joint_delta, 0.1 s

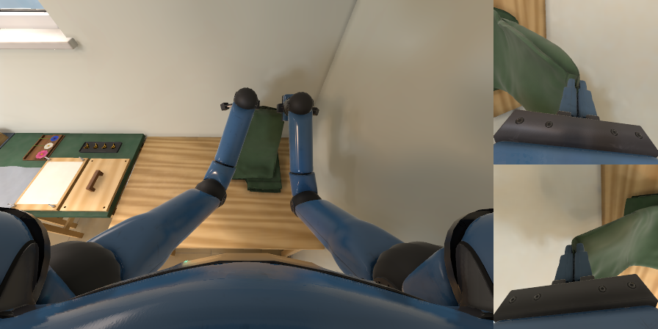R joints -6 30 103 -3 -87 -87, 711 -160 1244, 72 3 -69, -69 -2 -72, 6. L joints -23 39 87 -14 -81 -75, 733 -8 1244, 72 -5 -69, 69 -6 72, 6. Torso joints 842. Base. Head 0 57. Camera 100 0 1755, 54 0 -84, 0 -100 0

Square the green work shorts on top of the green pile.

R502507488501505498497 L500507486499507502497 B500500500
